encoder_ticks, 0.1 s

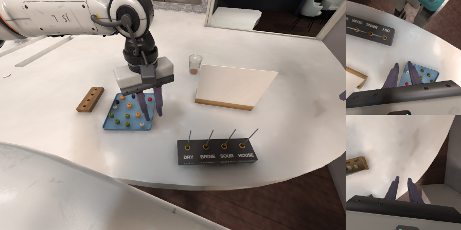R joints -66 146 60 42 115 -94 -162, 599 -395 177, 0 0 -100, -24 -97 0, 30. L joints 110 48 -96 121 -74 90 -62, 368 175 129, 0 -1 -100, -72 70 -1, 32. Torso joints 400. Base. Head 20 51. Camera 142 26 444, 60 22 -77, 34 -94 0
1295,3715,2735,2522,3353,974,202,30,3296,2594,958,3425,1207,3076,1347,32,400,0,0,2048,2274,2624

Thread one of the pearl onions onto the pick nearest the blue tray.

1295,3715,2735,2523,3353,974,202,30,3261,2661,945,3437,1156,3077,1188,32,400,0,0,2048,2274,2624
